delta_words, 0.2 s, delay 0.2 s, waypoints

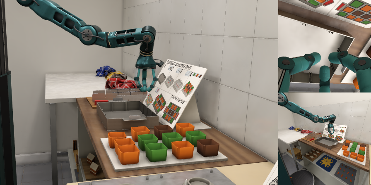R 34 268 1424, 0 97 -23, 9 -23 -97, 17, tips 0 -17 152, 15 8 152, -15 8 152. Base. Camera 424, 0 20 98, 100 -2 0

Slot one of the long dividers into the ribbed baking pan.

R left 25 down 13 away 143 tipaway 4 ccw 4 open 1t500500500i500500500m500500500
